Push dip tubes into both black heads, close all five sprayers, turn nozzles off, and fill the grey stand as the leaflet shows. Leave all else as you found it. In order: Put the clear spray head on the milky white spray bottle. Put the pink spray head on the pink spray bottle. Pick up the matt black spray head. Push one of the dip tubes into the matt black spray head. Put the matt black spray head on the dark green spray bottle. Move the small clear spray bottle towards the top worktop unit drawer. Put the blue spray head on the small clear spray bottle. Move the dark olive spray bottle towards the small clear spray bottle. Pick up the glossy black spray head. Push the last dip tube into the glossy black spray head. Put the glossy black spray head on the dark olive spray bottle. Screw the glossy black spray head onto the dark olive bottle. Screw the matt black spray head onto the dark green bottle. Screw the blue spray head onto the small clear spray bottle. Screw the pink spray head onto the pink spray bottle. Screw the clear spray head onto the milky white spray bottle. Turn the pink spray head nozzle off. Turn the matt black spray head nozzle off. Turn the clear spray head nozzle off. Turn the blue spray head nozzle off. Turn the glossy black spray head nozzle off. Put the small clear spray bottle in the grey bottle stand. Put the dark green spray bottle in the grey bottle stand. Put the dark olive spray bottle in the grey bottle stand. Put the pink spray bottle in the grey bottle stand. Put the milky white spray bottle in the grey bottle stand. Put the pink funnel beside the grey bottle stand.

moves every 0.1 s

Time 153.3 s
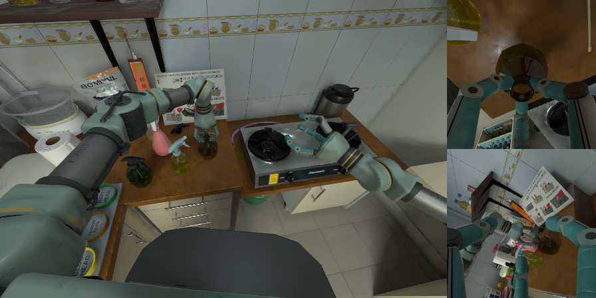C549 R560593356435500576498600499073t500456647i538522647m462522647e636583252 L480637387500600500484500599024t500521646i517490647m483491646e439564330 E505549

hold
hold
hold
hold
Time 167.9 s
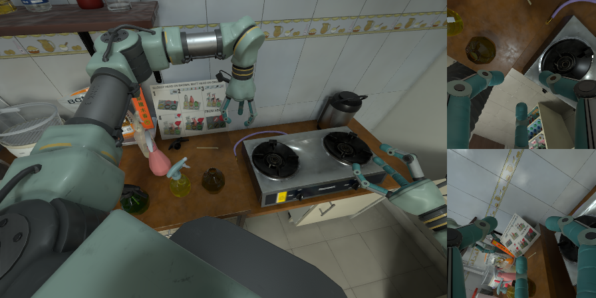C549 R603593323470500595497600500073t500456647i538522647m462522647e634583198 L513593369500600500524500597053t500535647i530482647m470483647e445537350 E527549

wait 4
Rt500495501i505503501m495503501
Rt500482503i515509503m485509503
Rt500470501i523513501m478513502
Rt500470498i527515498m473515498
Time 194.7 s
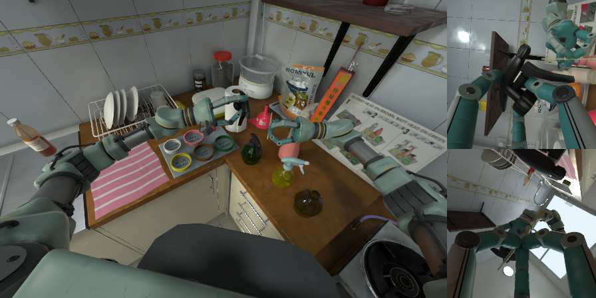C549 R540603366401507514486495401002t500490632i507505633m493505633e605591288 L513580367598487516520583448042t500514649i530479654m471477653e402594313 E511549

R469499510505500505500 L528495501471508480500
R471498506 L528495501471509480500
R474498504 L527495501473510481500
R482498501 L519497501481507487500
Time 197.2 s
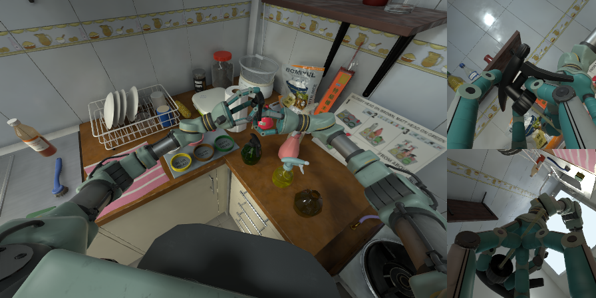C549 R526595371401499514486501401002t500490632i507505633m493505633e599592293 L526578368592463514530541414042t500514649i530479654m471477653e418606314 E511549

R499501498
R499503498
R500504498
hold
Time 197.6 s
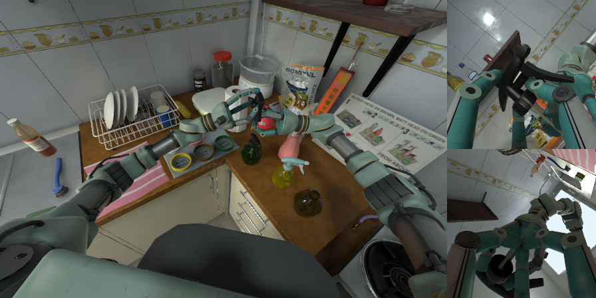C549 R526596371401498514486501401002t500490632i507505633m493505633e598592293 L526578368592463514530541414042t500514649i530479654m471477653e418606313 E511549

hold
hold
hold
Rt500503498i497497497m503497497
Rt500499499i501499498m499499498
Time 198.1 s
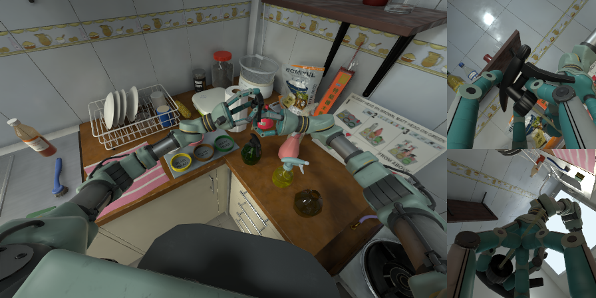C549 R526597371401498514486501401002t500490632i507505633m493505633e598592293 L526578368592463514530541414042t500514649i529480654m470478653e418606313 E511549

Rt500495500i505502499m495502499
Rt500494500i507503500m493503500
Rt500495501i507503501
Ri504501501
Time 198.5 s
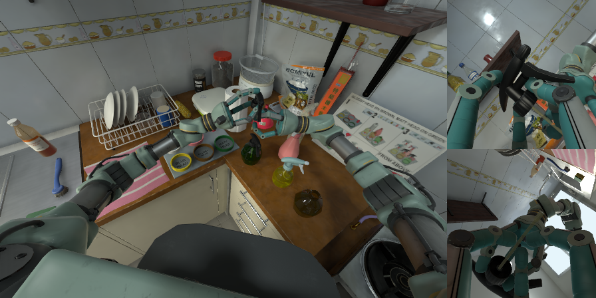C549 R526597371401498514486501401015t500484633i513508632m487508633e598593293 L526578368592463514530541414042t500514649i529480654m470478653e418606314 E511549

Ri501500500
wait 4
R514499496
R529499493
R544498487
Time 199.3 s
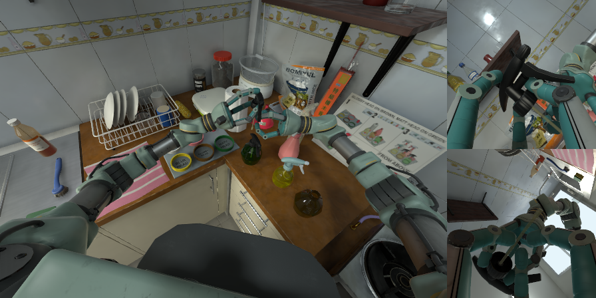C549 R530597370401498514486501401016t500484633i514508632m486508633e600592292 L526578368592463514530541414042t500514649i529480654m470478653e419606313 E511549

R550496480
R555494472
R557493466
R559492463
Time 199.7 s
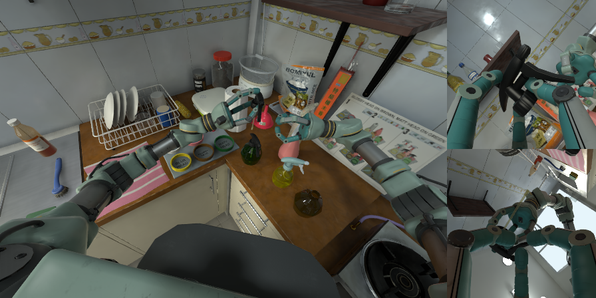C549 R547596363401498514486501401016t500484633i514508632m486508633e611591283 L526578368592463514530541414042t500514649i529480654m470478653e418606313 E511549

R559492461500500501500
R559491461
R555491463
R539493473
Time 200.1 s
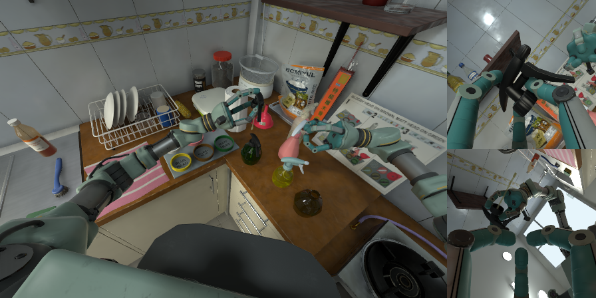C549 R567594350401498515485501401016t500484633i514508632m486508633e623588271 L526578368592463514530541414042t500514649i529480654m470478653e418606314 E511549

hold
hold
hold
hold
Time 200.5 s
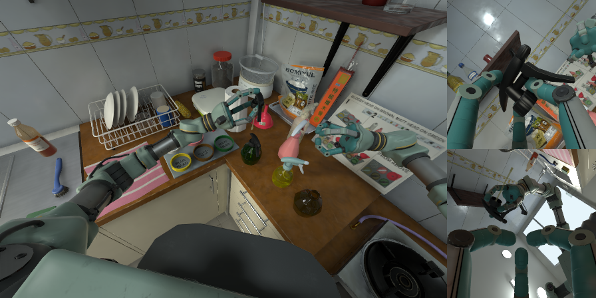C549 R573593347401498515485501401016t500484633i514508632m486508633e625587268 L526578369592463514530541414042t500514649i529480654m470478653e418606314 E511549

L499498499
hold
hold
hold
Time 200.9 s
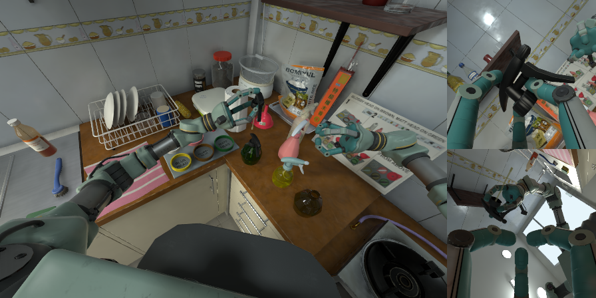C549 R573593347401498514486501401016t500484633i514508632m486508633e625587268 L526578369592463514530541414042t500514649i529480654m470478653e418606314 E511549

hold
hold
B499499505
B496495519
R498498498 B492490537
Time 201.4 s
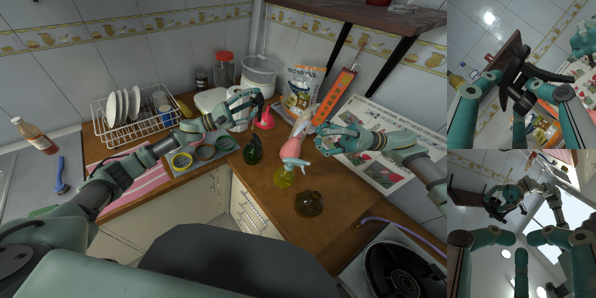C549 R573593347401498514486501401016t500484633i514508632m486508633e626587267 L526578368592463514530541414042t500514649i529480654m470478653e418606313 E511549

B489487551
B488486555
B489487551
B492490538
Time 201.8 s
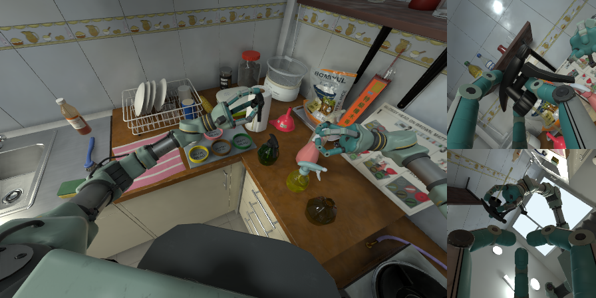C549 R573593347401498514486501401016t500484633i514508632m486508633e625587269 L526578368592463514530541414042t500514649i529480654m470478653e417606312 E511549

B496495519
hold
hold
hold
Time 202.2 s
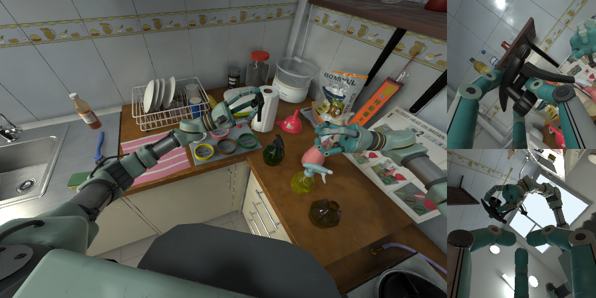C549 R572593347401498514486501401016t500484633i514508632m486508633e625587268 L526578369592463514530541414042t500514649i529480654m470478653e418606314 E511549

hold
hold
hold
hold
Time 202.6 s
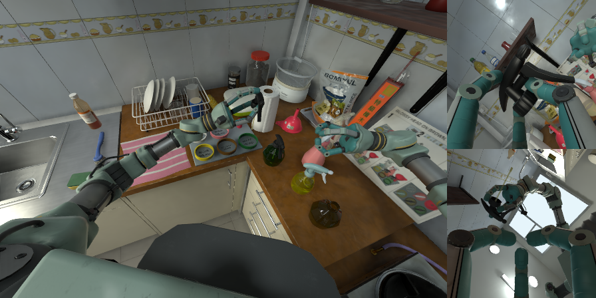C549 R573593347401498514486501401016t500484633i514508632m486508633e626587268 L526578368592463514530541414042t500514649i529480654m470478653e418606314 E511549

hold
hold
hold
hold
